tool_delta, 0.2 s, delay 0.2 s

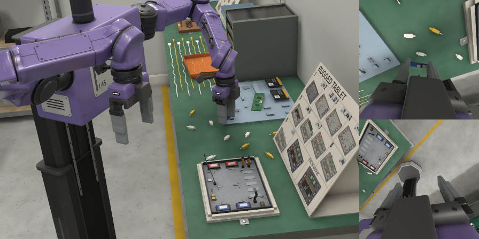R -148 549 1023, 0 100 0, -49 0 -87, 94. L 94 800 1522, 0 100 1, -55 1 -83, 45. Base. Camera 882, -4 46 88, 100 8 0

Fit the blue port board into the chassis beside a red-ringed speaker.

R500500500500500500500 L530635499499500459496 B500500500
